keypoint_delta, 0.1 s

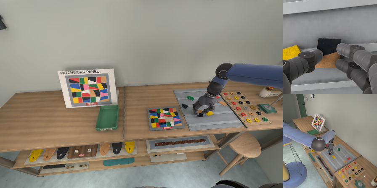R 444 703 510, 0 100 1, -100 0 8, 22, tips 0 -24 177, 15 21 178, -15 21 178. Base. Head -5 45. Camera 738, 0 71 71, 100 1 0

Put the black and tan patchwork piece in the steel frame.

R493491499485499502515499497t500511496i500491497m500492497 B500500500
